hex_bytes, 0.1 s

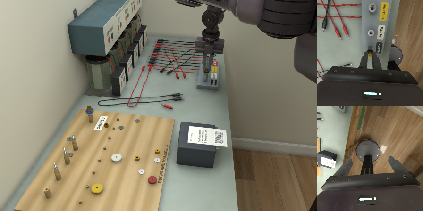R 461 313 857, 0 100 0, 95 0 30, 110. L 209 542 1053, 1 100 0, 97 -1 -23, 13. Base. Camera 635, 1 58 82, 100 -1 0

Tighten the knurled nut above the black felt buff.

8008008008008008000007FF80181F8017FAA60FFF800800800
